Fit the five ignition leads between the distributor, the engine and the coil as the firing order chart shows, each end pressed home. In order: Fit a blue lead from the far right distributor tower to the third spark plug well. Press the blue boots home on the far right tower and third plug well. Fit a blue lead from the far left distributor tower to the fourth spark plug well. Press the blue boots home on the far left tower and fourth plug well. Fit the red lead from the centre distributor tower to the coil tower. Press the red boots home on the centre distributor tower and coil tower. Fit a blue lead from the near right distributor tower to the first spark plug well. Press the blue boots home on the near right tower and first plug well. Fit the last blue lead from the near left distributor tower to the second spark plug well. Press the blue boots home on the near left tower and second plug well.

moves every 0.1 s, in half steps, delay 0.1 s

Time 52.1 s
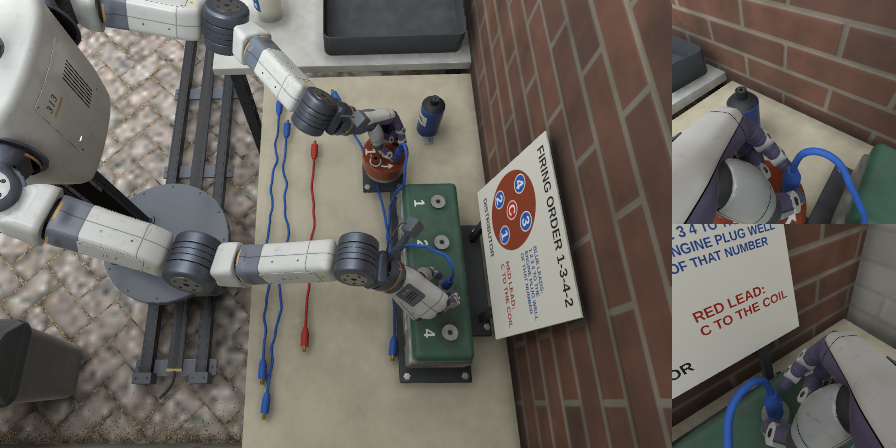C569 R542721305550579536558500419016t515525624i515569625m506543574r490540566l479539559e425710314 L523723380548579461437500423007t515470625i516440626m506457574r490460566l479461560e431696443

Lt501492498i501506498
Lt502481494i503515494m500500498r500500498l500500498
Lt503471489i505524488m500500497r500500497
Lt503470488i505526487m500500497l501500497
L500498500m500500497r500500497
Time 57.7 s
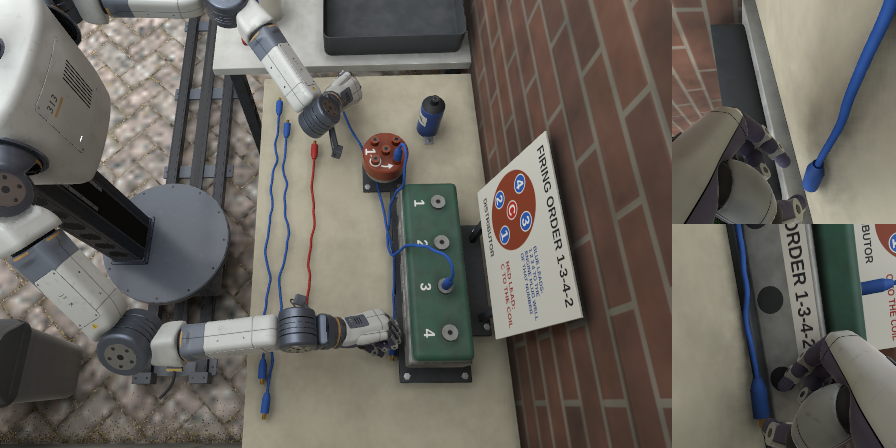C569 R517753281550576458580478555016t515525624i515569625m506543574r490540566l479539559e393727281 L490752441467564569410500457017t515476624i515431626m506457574r490460566l478461559e432689455

R503516501
R501514502
R501510502499500498500
hold
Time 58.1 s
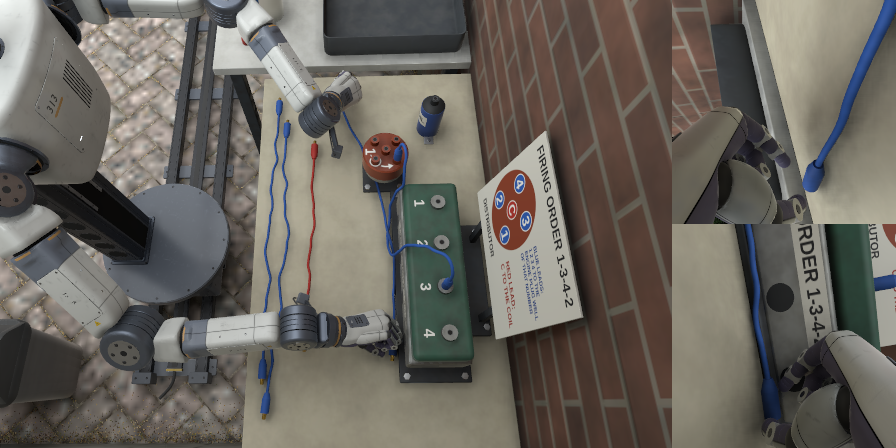C569 R517757281550575457581478554017t515525624i515569625m506543574r490540566l479539559e393728282 L490752441467564569410500457017t515476624i515431626m506457574r490460566l478461559e432689455

hold
hold
Rt500504500i500495500
hold
Rt500504500i501500500
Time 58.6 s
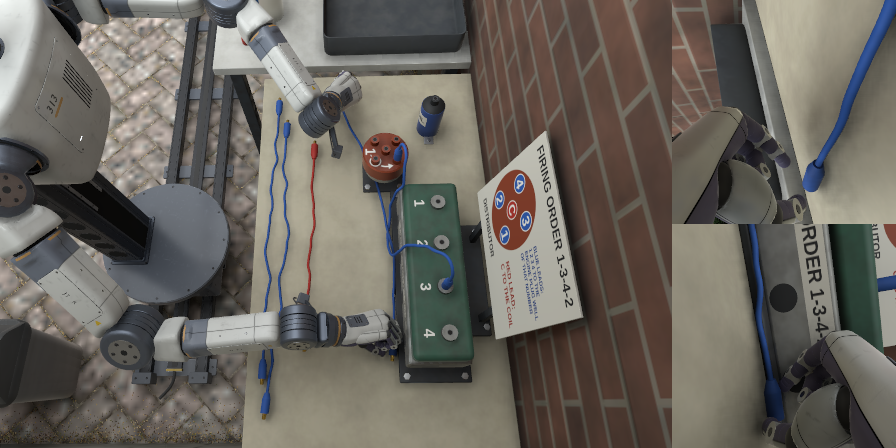C569 R517757281550575456581477554013t515527624i515567626m506543574r490540566l479539559e393728282 L490752441467564569410500457017t515476624i515431626m506457574r490460566l478461559e432689455

Rt500504500i500502500
Ri500502500
Rt500503500
Rt500503500
Rt500503500
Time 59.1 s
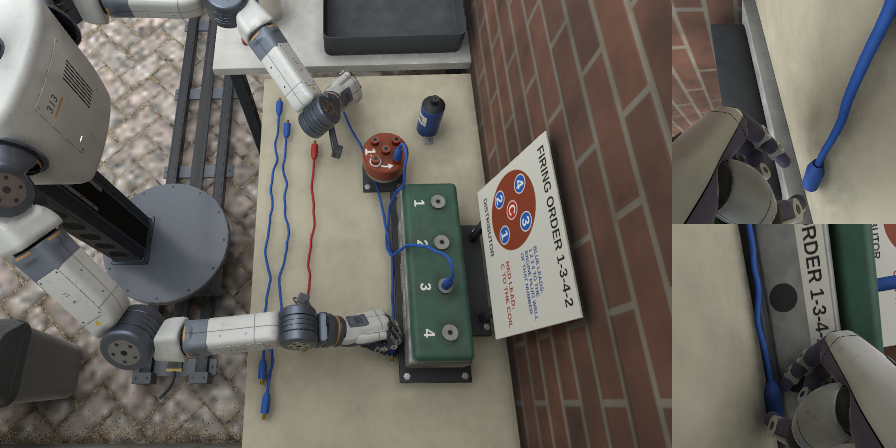C569 R517757281550575456581477554008t515533624i515569626m506543574r490540566l479539559e393728282 L490752441467564569410500457017t515476624i515431626m506457574r490460566l478461559e432689455

Rt500503500
Rt500503500
Rt500503500
Rt500503500
Rt500504500
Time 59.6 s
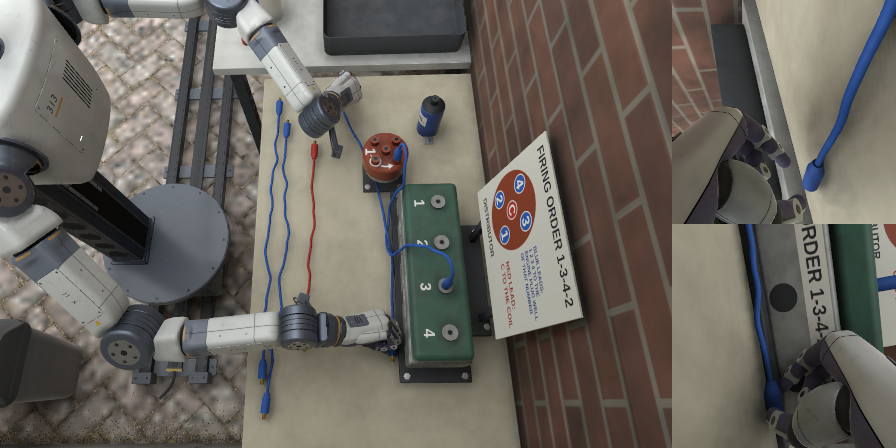C569 R517757281550575456581477554005t515536624i515569626m506543574r490540566l479539559e393728282 L490752441467564569410500457017t515476624i515431626m506457574r490460566l478461559e432689455

hold
Rt500502500
Rt501503499i501494499r500501499
Rt501505498i501491498m500500497r500500497l500501498
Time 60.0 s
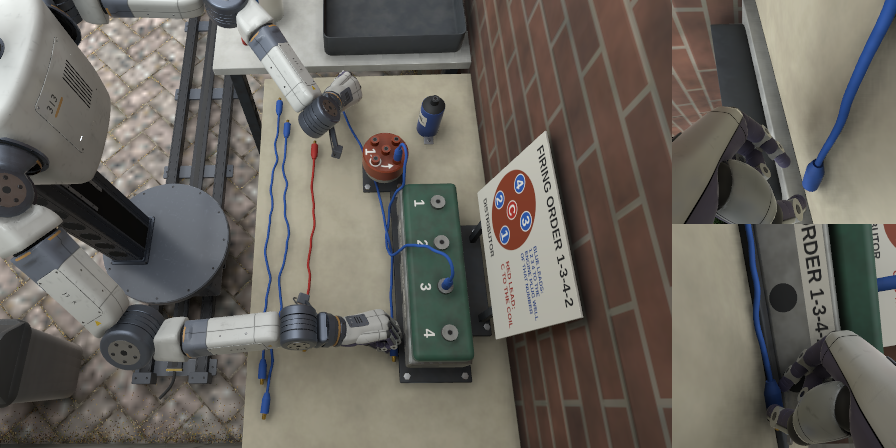C569 R517757281550575456581477554003t515538625i515569626m506543574r490540566l479539559e393728282 L490752441467564569410500457017t515476624i515431626m506457574r490460566l478461559e432689455

Rl501500497
Rt500505498m500500497r500500497l501500497
Rm500500497r500500497l500500497
Rm500500497r500500497
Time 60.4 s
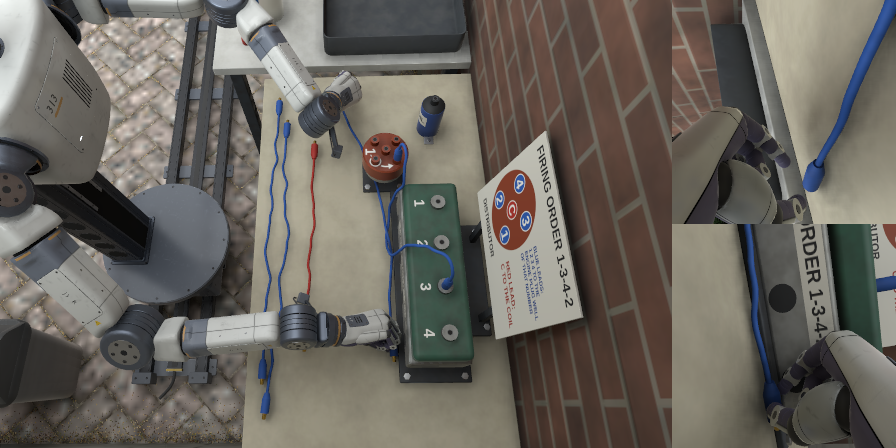C569 R517757281550575456581477554000t516540623i515566625m506543571r490540563l479539556e393728282 L490752441467564569410500457017t515476624i515431626m506457574r490460566l478461559e432689455

Rm500500497r500500497l500500498
Rm500500497l500501498
Rm500500497r500501498
R497502499
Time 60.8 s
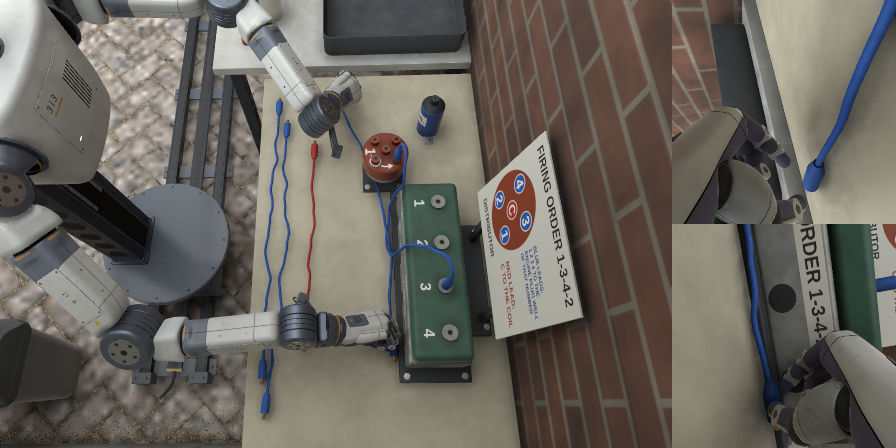C569 R517756281550575456581477554000t515541623i515565625m506544567r491540559l479540554e393728282 L490752441467564569410500457017t515476624i515431626m506457574r490460566l478461559e432689455

R496502500m500501499r499501499l500501499
R491502499500498500500r499501500l500501500
R487504499500496500500m500500501
R480504500501494502500r500501501l500500501
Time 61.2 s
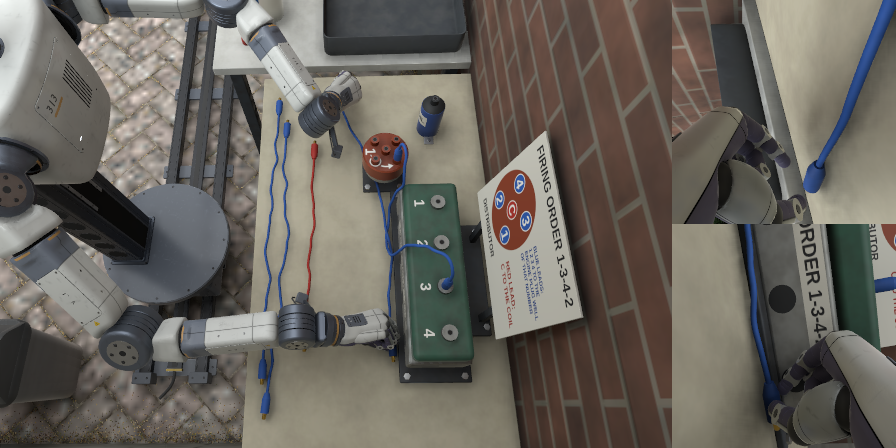C569 R516756281551574457580477555000t516543623i515564624m506544565r490541559l478541553e391729281 L490752441467564569410500457017t515476624i515431626m506457574r490460566l478461559e432689455

R475506502499494503500m500500502r500500501
R467506503499492503500i501496499r500500501l501499501
R462508503501492502500
R465506499500492500500m500500501
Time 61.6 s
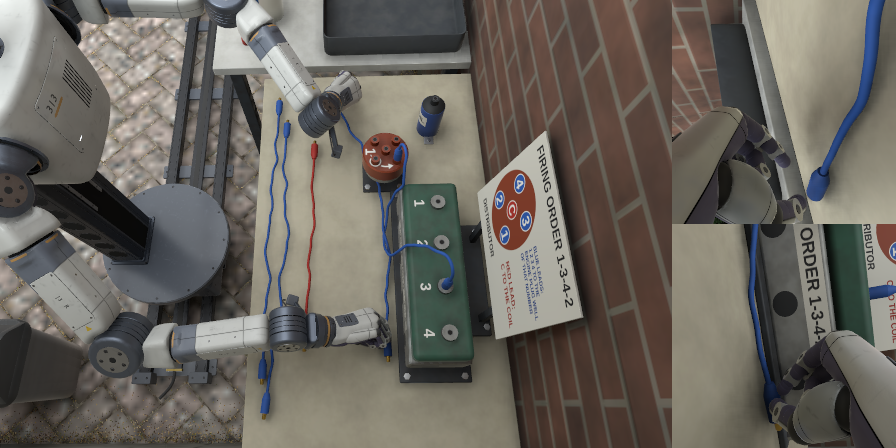C569 R511756282553575459578477559000t516544622i515564624m507544567r490541560l478540554e386728277 L490752441467564569410500457017t515476624i515431626m506457574r490460566l478461559e432689455

hold
Rt500501500
Rt500502500i500498500
Rt500494502i499506502m500500502r500500502l500500502
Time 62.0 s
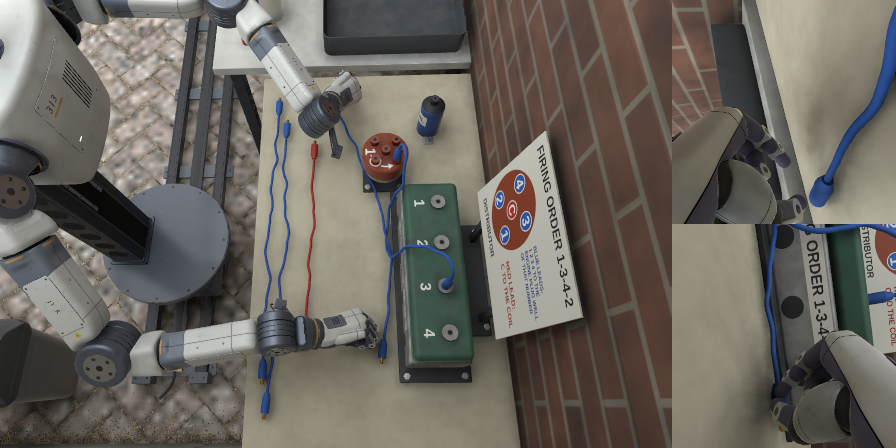C569 R507757282554575461576477561000t516544622i516560623m507544568r490541560l479540554e383728275 L490752441467564569410500457017t515476624i515431626m506457574r490460566l478461559e432689455

Rt499498502i499502502m500500507r500499506l500499505
Ri499500501
Rt500502501i500496500
Ri500495500
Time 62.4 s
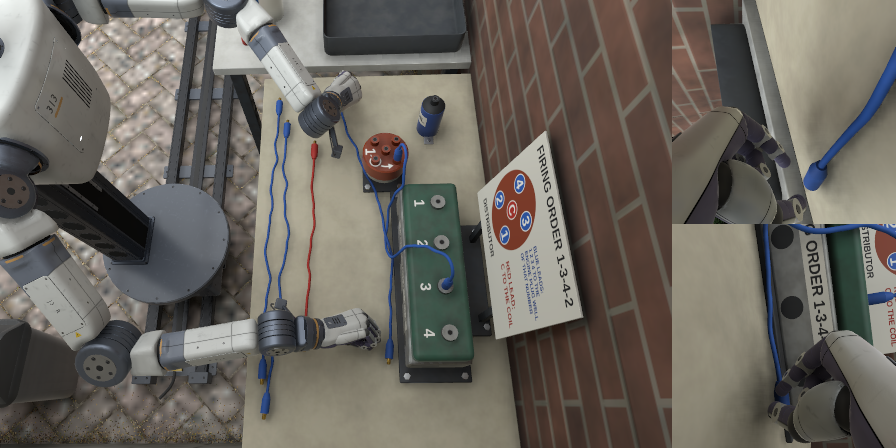C569 R507757282554575461576477561000t515542624i515562625m507544574r490540565l478539559e383728275 L490752441467564569410500457017t515476624i515431626m506457574r490460566l478461559e432689455

Rt500496500i500499500
R500494500498504501500t500482500i499509500
R502486499499508503500t500482500
R510480498498516505500
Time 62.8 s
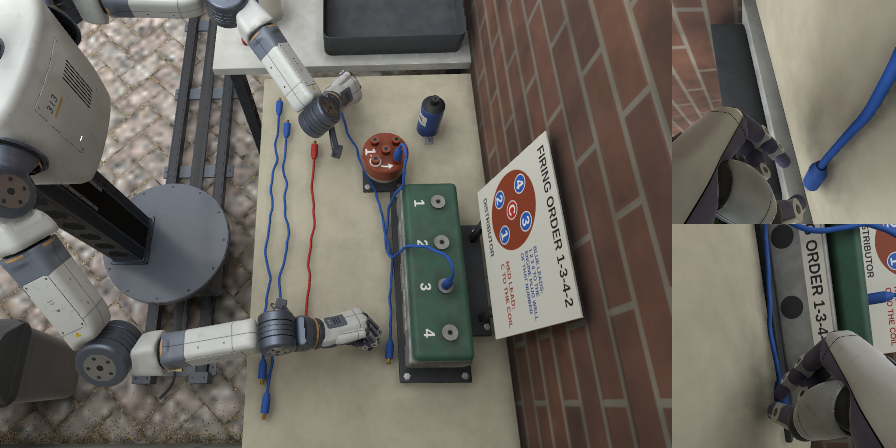C569 R507756282553574459577478560006t515533625i515564625m507544575r490540566l478539559e384728276 L490752441467564569410500457017t515476624i515431626m506457574r490460566l478461559e432689455

R520474496495524509500i500503500
R527478493494530511500
R535486490493528509500
R534504492496520506500
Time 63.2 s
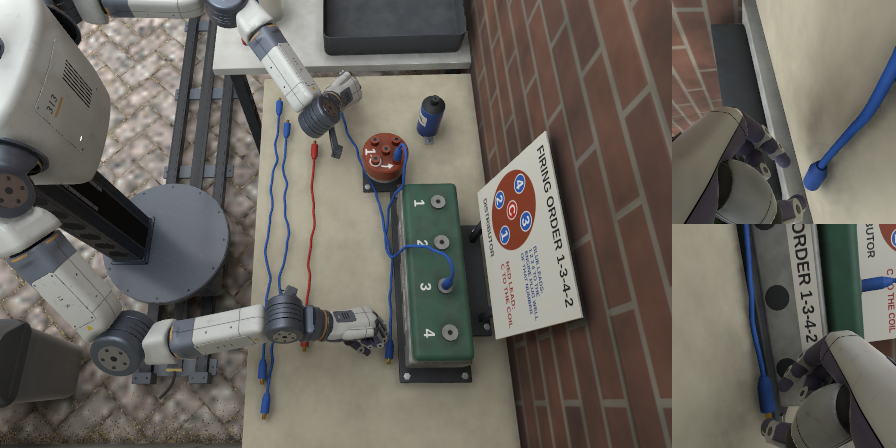C569 R511752281540576449587484546017t515525624i515569625m507544575r490540566l478539559e393729283 L490752441467564569410500457017t515476624i515431626m506457574r490460566l478461559e432689455

R528516495497510503500
R516524498
R508522499
R503520501
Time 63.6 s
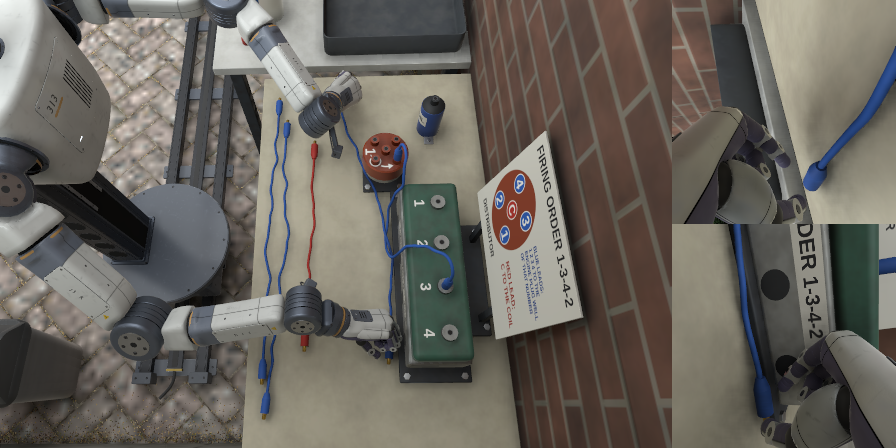C569 R516755279535576445591487540017t515525625i515569625m507544575r490540566l478539559e397729287 L490752441467564569410500457017t515476624i515431626m506457574r490460566l478461559e432689455

R500514500
R500508500
hold
hold
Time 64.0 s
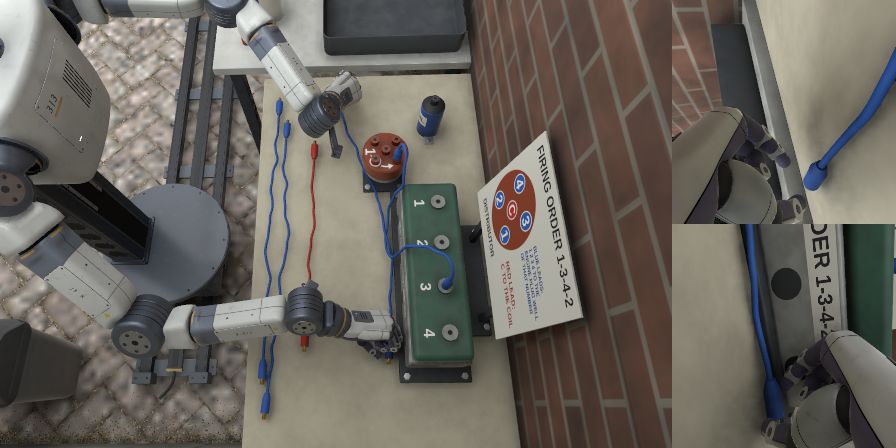C569 R516757279536576445590487541017t515525625i515569625m507544575r490540566l478539559e397730288 L490752441467564569410500457017t515476624i515431626m506457574r490460566l478461559e432689455

Rt500505500i500497500
Rt500507500i500495500
hold
Rt500505500i501494500
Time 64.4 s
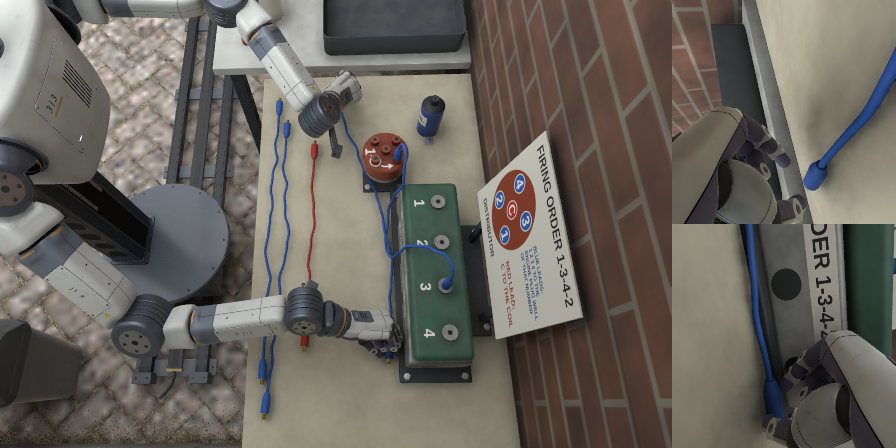C569 R516757280536576445590486541011t515530625i515568626m507544575r490540566l478539559e397730288 L490752441467564569410500457017t515476624i515431626m506457574r490460566l478461559e432689455

Rt500505500i501493500
Ri501493500
Rt500505500i501491499
Rt500505500i502489499
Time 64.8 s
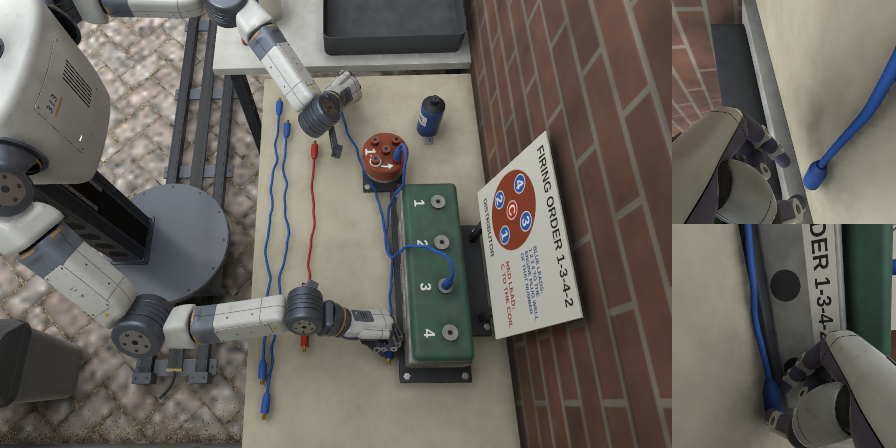C569 R516757280536576445590486541005t515535625i515566627m507544575r490540566l478539559e397730288 L490752441467564569410500457017t515476624i515431626m506457574r490460566l478461559e432689455

Rt500501500i501492499
Rt501507497i502489496m500500499r500500499
Rt502515494i503482493m500500497r500500497l501500498
Rt503521491i504477491
